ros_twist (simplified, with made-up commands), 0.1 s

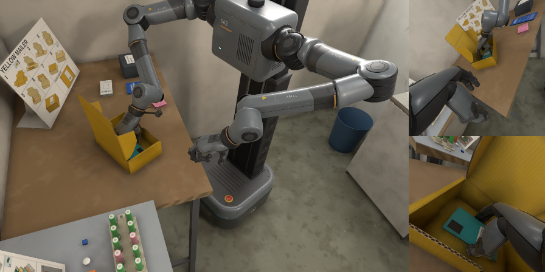R 571 -103 819, 1 1 -100, 100 7 1, 68, tips 16 12 124, 28 97 125, 6 97 124, -14 43 56. L 469 242 976, -1 0 -100, -58 82 0, 60, tips 17 -9 123, 27 -84 124, 6 -85 124, -13 -41 67. Base. Camera 928 680 1743, -49 -49 -72, -75 66 5

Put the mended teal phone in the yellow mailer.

right_twist: {linear: {x: 0.000, y: 0.000, z: 0.000}, angular: {x: 0.00, y: 0.00, z: 0.00}}
right_gripper: {position: 0.070}
right_thumb: {thumb_x: 0.000, thumb_y: 0.000, thumb_z: 0.000}
right_index: {index_x: 0.000, index_y: 0.000, index_z: 0.000}
right_middle: {middle_x: 0.000, middle_y: 0.000, middle_z: 0.000}
right_ring: {ring_x: 0.000, ring_y: 0.000, ring_z: 0.000}
left_twist: {linear: {x: 0.000, y: 0.000, z: 0.000}, angular: {x: 0.00, y: 0.00, z: 0.00}}
left_gripper: {position: 0.059}
left_thumb: {thumb_x: 0.000, thumb_y: 0.000, thumb_z: 0.000}
left_index: {index_x: 0.000, index_y: 0.000, index_z: 0.000}
left_middle: {middle_x: 0.000, middle_y: 0.000, middle_z: 0.000}
left_ring: {ring_x: 0.000, ring_y: 0.000, ring_z: 0.000}
cmd_vel: {linear: {x: 0.000, y: 0.000}, angular: {z: 0.00}}
